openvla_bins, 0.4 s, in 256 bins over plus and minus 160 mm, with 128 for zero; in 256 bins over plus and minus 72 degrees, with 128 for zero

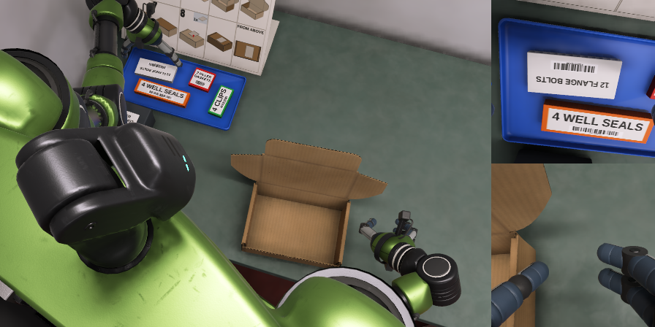R 317 140 1246, 11 -29 95, 98 18 -6, 40, tips 0 -29 145, 12 28 147, -12 28 147. L -252 -287 1478, 0 35 94, 97 24 -9, 126, tips 0 75 146, 12 -73 147, -12 -73 147. Base. Camera 2218, 0 -35 -94

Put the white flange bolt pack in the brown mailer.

128 128 128 128 128 128 80 128 128 128 128 128 128 128 128 128 128 141 165 128 128 128 244 128 124 130 128 132 129 128 132 129 128 128 128
